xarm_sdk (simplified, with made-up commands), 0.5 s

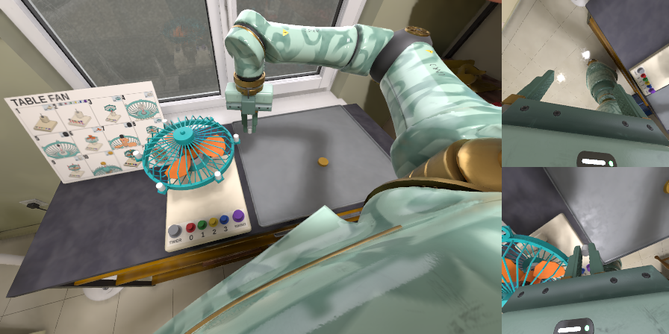R 452 -246 223, -1 1 -100, -61 -79 0, 14. L 305 417 386, 0 0 -100, 28 -96 0, 110. Base. Head -34 55. Camera 137 -40 555, 48 -32 -82, -55 -83 0
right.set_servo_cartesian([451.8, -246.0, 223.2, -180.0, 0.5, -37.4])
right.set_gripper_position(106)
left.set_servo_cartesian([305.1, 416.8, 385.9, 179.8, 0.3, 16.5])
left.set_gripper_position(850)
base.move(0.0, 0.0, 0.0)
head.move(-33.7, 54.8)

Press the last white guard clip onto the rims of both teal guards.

right.set_servo_cartesian([557.5, -199.9, 260.6, -180.2, 0.0, -46.7])
right.set_gripper_position(2)
left.set_servo_cartesian([305.2, 417.3, 385.9, 179.8, 0.3, 16.5])
base.move(-0.1, 0.0, 0.0)
